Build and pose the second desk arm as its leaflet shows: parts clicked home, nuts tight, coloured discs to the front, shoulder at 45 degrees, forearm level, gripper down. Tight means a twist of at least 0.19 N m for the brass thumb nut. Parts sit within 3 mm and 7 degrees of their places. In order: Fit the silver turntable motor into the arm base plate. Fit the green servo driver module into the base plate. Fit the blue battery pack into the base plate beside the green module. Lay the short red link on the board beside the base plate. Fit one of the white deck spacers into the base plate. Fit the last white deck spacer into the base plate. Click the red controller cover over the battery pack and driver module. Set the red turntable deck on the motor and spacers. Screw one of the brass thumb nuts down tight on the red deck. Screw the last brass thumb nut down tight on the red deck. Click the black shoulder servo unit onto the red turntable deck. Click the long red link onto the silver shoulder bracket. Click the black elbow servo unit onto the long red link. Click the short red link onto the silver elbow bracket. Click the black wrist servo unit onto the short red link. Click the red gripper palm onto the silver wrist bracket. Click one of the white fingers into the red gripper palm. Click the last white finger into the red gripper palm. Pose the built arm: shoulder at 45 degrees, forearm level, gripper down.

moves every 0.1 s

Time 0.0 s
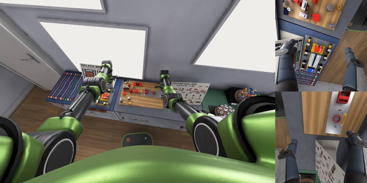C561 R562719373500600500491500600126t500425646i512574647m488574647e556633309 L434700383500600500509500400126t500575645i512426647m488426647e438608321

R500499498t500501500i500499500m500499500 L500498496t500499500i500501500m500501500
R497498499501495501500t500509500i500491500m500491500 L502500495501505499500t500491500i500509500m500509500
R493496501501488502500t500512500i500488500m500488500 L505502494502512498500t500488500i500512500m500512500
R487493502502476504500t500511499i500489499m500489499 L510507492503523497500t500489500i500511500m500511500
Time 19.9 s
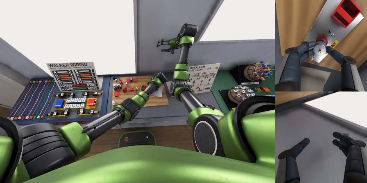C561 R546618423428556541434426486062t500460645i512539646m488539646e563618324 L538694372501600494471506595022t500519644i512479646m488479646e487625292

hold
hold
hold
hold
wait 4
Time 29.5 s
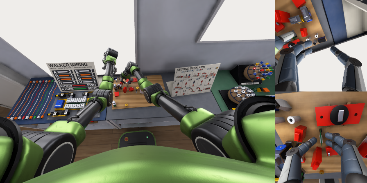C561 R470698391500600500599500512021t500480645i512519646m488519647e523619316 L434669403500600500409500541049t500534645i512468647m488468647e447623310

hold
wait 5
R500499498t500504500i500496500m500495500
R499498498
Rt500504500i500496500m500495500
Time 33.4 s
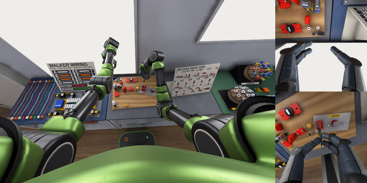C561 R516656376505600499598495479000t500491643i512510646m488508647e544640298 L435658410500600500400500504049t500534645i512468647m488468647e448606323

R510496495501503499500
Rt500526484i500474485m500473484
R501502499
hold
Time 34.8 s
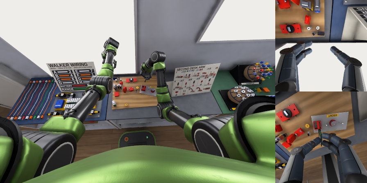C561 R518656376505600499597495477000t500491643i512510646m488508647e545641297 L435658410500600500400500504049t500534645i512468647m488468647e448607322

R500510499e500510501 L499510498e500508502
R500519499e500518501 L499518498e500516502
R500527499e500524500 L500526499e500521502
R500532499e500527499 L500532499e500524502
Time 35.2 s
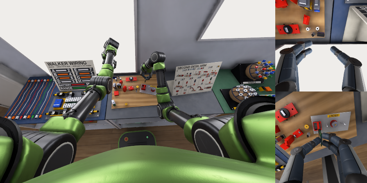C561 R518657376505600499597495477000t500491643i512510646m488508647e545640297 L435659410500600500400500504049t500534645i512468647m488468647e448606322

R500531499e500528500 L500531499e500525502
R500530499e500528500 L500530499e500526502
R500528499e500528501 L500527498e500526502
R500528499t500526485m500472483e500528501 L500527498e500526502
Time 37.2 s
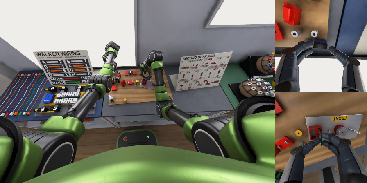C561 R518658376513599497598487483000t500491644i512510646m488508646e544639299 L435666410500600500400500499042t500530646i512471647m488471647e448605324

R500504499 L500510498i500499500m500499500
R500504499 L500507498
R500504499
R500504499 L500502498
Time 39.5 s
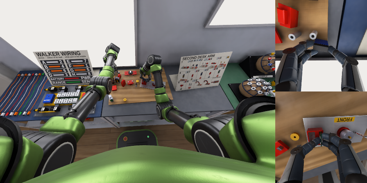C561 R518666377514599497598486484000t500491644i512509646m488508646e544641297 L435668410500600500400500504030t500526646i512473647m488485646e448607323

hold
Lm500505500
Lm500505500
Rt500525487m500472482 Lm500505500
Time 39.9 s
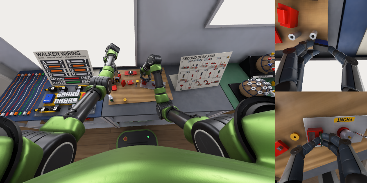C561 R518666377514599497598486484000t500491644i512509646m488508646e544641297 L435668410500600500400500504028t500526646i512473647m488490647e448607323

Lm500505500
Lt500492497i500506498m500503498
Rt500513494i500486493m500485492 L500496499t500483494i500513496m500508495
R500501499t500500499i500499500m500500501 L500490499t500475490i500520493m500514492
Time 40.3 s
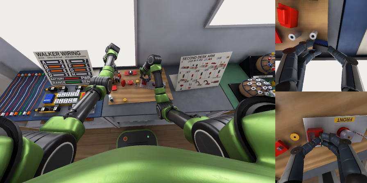C561 R518666377514599497598486484001t500491644i512509646m488508646e544641297 L435668410500600500400500504022t500523645i512473647m488496645e448607323

R500500499t500499500i500501500m500501500 L496484497501503500500i500523493
Rt500497500i500502500m500502500 L491480494502507502500i500526491m500507497
R500497499t500497500i500503499m500503499 L486479485501512502500i500529490m500502500
R499490499t500491501i500508500m500510500 L484479472499516502500
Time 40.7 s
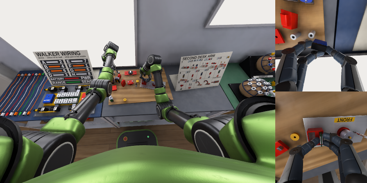C561 R518666376514599497598486484006t500488644i512512646m488511647e544641297 L432663408499600502401499511016t500519644i512471647m488502642e447612319

R491484501500501500500t500483501i500513500m500516499 L486480459497519500500t500480491i500530489
R478481505500502501500t500488501i500511501m500513500 L490482448495520499500t500477490i500533488m500505498
R461483511499502502500m500507500 L494483440495521498500t500474487i500535486m500507496
R445489516499502503500 L497485436494520497500t500473486i500537485m500508496
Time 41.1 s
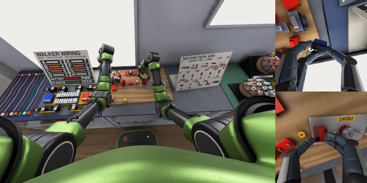C561 R512661378513599496598487483033t500474645i512524647m488525646e541638300 L429657394499600498405500532015t500519643i512471647m488503642e445627307

R432494519500503504500 L502490433495520495500t500472486
R425497520501503505500 L508497431495519494500i500538484m500506497
R423498519502503506500 L513503435496518493500
R422498518503503506500 L517507443497515493500
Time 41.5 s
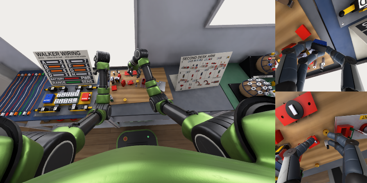C561 R490660385508600495598491480034t500474645i512525647m488525646e532631307 L431655373504600493414507551014t500518643i512470647m488504642e444639291

R422498518504504506500 L517508455498511494500
R422498517504504506500 L514507468498508496500m500504498
R429499516504504505500 L509505480499505497500
R441501513503504504500
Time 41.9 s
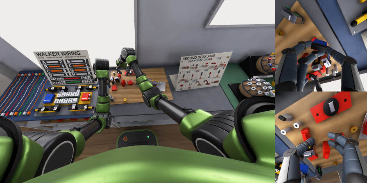C561 R465660391503600498597497476034t500474645i512525647m488525646e520622313 L435657361508599491421512560014t500518643i512470647m488504642e444644281

R459505509
R478508504502502502500 L502500498
R491509501 Lt500473487i500539483m500503499
hold
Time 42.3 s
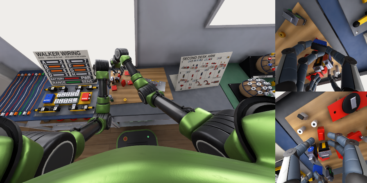C561 R454662393501600500596499473034t500474645i512525647m488525646e516617315 L436658360509599491421513561014t500518643i512470647m488504642e444645280

L501499499
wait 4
Li500539482m500502499
hold
hold
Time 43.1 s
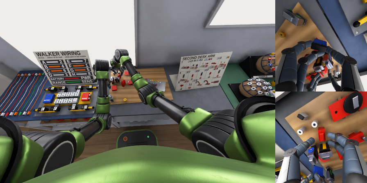C561 R454663393500600500596500473034t500474645i512525647m488525646e515617314 L436658360509599491421513561014t500518643i512470647m488503642e444645280

hold
hold
R502499499 L501500500t500474487m500501500
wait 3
R501507499 L501499499
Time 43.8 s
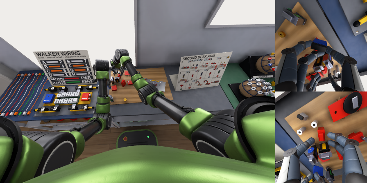C561 R454663393500600500596500473034t500474645i512525647m488525646e516618314 L436658360509599491421513561014t500518643i512470647m488503643e444645280

R502516499499499500500
R502523498
R502524499 Li500540481m500500501
R501520499
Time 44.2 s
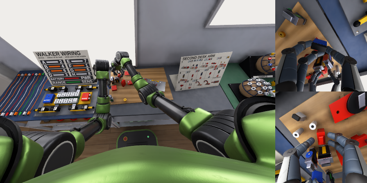C561 R454669393500600499596500474034t500474645i512525647m488525646e516618314 L436658360509599491421513561014t500518643i512470647m488503643e444645280

R501514499
R501508499
hold
hold
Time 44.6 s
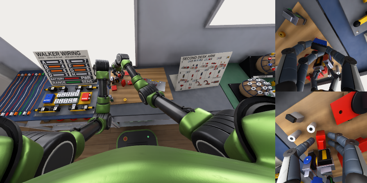C561 R454673393500600499596499474034t500474645i512525647m488525646e516618314 L436658360509599491421513561014t500518643i512470647m488503643e444645280

hold
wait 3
R500499499501500501500t500504500i500495500m500496500
R499498498
Ri500495500m500496500
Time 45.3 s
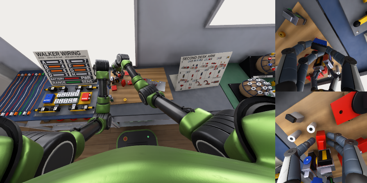C561 R454673393500600500596500474029t500477645i512522647m488523646e516618314 L436658360509599491421513561014t500518643i512470647m488503643e444645280

Rt500504500i500495500m500496500 Lt500474488i500540480m500499501
Ri500495500m500496500
Rt500504500i500495500m500496500
Rt500504500i500495500m500496500
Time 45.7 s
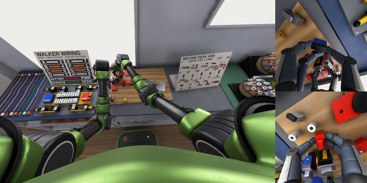C561 R454673393499600500596501474020t500480645i512517647m488518646e516619314 L436658360509599491421513561015t500518643i512471646m488503643e444645280

Rt500499500i500500499m500495500
Rt500511496i500490496m500491497
Rt500523489i500481492m500483493
Rt500533482i500474488m500476488
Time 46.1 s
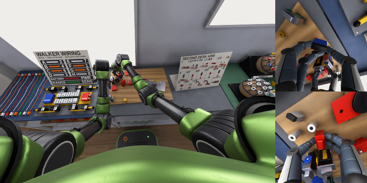C561 R454673393499600500596501474017t500482645i512515646m488516646e516619314 L436658360509599491421513561015t500518643i512471646m488503643e444645280

Rt500531483
Rm500476488 Lm500498501
Ri500474487
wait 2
R501497499 L501496499
R501491499e499490501 L501490499e500490502
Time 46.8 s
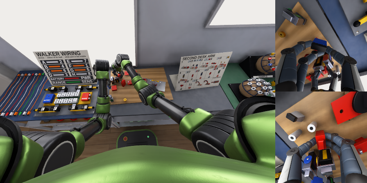C561 R454673393499600500596501474015t500483644i512515646m488516646e516619314 L436658360509599491421513561015t500518643i512470646m488503643e444645280

R501481499e499481501 L501481499e500481502
R501472499e499473501 L501472499e500474503
R501467499e499471502 L501467499e500471504
R501468499e499471502 L501468499t500475488m500497502e500471504
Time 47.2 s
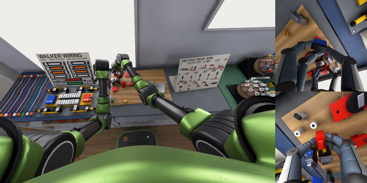C561 R454672393499600500596501474015t500483644i512515646m488516646e516619313 L436657360509599491421513561015t500518643i512470646m488503643e444645281

R501472499e499471501 L501472500e500472502
R501479499e499473501 L500479500e500475499
L500488499
hold
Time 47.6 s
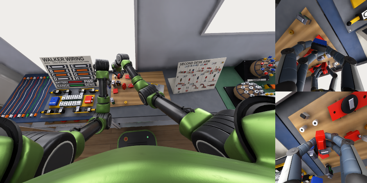C561 R454672393500600500596501474015t500483644i512515646m488516646e516619314 L436657360509599491421513561015t500518643i512470646m488502644e444645280

hold
hold
R508499503502496498500
R517500507504490495500
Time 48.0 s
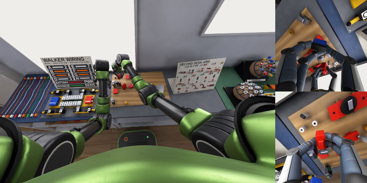C561 R455673393501600501597500476015t500483644i512515646m488516646e516619313 L436658360509599491421513561015t500518643i512470646m488502644e444645280

R530501513506481492500
R541502518507474489500
R551503522508467486500
R557504524509462485500 L503499500
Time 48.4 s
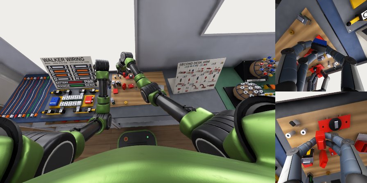C561 R468674400511599511599488504015t500483644i512515646m488516646e519617316 L436658360509599491421513561015t500518643i512470646m488502644e444645280

R561505524509458484500t500529485m500475488 L510500502500504500500
R562507523508456485500 L520501504501508500500
R561509521507454486500 L534503507502514499500
R561511518506453487500 L547504510503519499500
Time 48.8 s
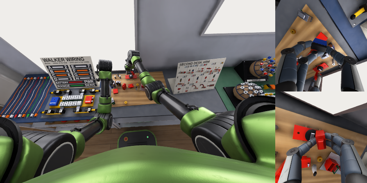C561 R488677408518594528582470548015t500483644i512515646m488516646e525616320 L443659362509599491428513568015t500518643i512470646m488502644e446645280

R559512515505452488500 L558505513503523498500
R558512512505451489500 L566506515504526498500
R556511509504450489500 L570506515504527498500
R555511505504450490500 L572507515505528498500
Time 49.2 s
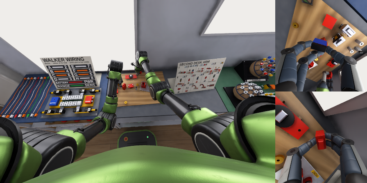C561 R507681413510590542541458581015t500483644i512515646m488516646e532619321 L463661367508599492450511586015t500518643i512470646m488502644e451644281

R554510501502450490500 L573507514505528498500
R553507498502450490500 L573507514505527498500
R553505495501450490500 L574507514505526498500
R552503492500450490500 L573508514505525498500
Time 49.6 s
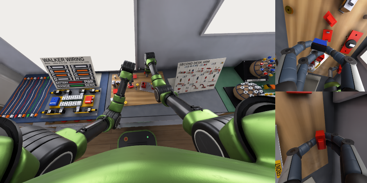C561 R524683413494589545488454588015t500483644i512515646m488516646e540624318 L487664372507600495478507597015t500518643i512470646m488502644e458642283

R551502488498450489500 L573509514505525498500
R550500485496451488500 L570510514505525498500
R549499481494451487500 L559513512504522499500
R548497478492451487500m500475487 L544515509502518500500
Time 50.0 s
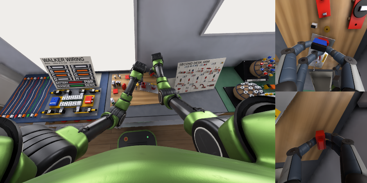C561 R539684408483592535438462569015t500483644i512515646m488516646e546628315 L508668377506600497505503600015t500518643i512470646m488502644e466638287

R546495475490451486500 L526516506
R545493474488451485500 L512514502
R542493473487451484500
R539492474487451484500 L500504499
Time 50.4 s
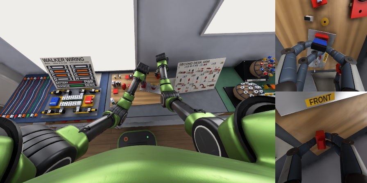C561 R554682400484598514406481528015t500483644i512515646m488516646e550631312 L513672378506600497512503599015t500518643i512470646m488502644e468637288

R530493479488457486500
R520495485491465488500
R511501491494478492500
R504506495
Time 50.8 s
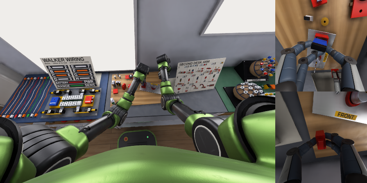C561 R561682395494600500400494494015t500483644i512515646m488516646e551634308 L513672378506600497512502599015t500518643i512470646m488502644e468637288

R501506497499495498500
hold
R499501499
hold
hold
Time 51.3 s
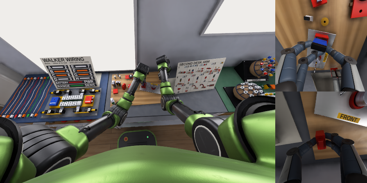C561 R561683395495600499401495491015t500483644i512515646m488516646e551634308 L513672378506600497512502599015t500518643i512470646m488502644e468637288

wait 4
R498499499 L498498499
hold
hold
hold
Rm500474486
hold
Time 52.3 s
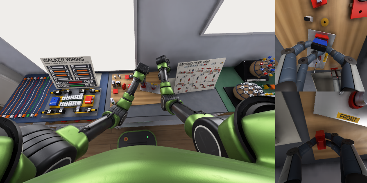C561 R561683395495600499401495491015t500483644i512515646m488516646e550634308 L513672378506600497512502599015t500518643i512470646m488502644e468637288

hold
R499501499500501500500 L499500500499499500500
R499504499500502500500 L499500502498497501500
R499506499 L499501503498495501500
R499507499501502500500 L499501503498494501500
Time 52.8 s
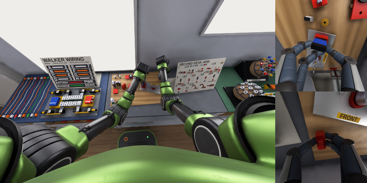C561 R561685395495600499400495492015t500483644i512515646m488516646e550634308 L512672379506600495509504600015t500518643i512470646m488502644e468636289

R499508499t500528486 L499503501498495501500
R499508499 L499503500
R499507499 L499504499
R499505499 L499503499
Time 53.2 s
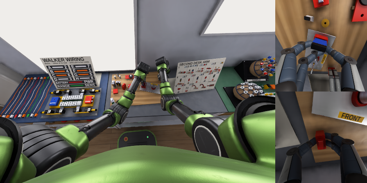C561 R561687395495600500400495493015t500483644i512515646m488516646e550634307 L512674379505600494505506600015t500518643i512470646m488502644e469635290

L500504499t500475489i500539481m500499500
L500504499
hold
hold
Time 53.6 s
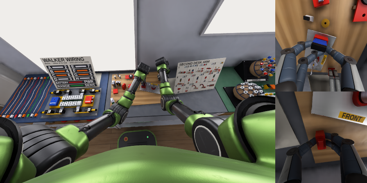C561 R561688395495600500400495493015t500483644i512515646m488516646e550634308 L512675379505600494505506600015t500518643i512470646m488502644e469636290

hold
hold
L499506499
L499512499
L499516499
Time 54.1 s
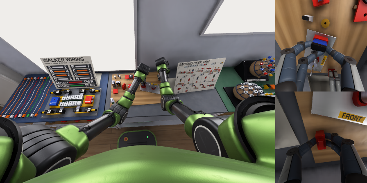C561 R561688395495600500400495493015t500483644i512515646m488516646e550634308 L512677379505600494505506600015t500518643i512470646m488502644e469636290

L499515499
L499512499
L499508499
hold
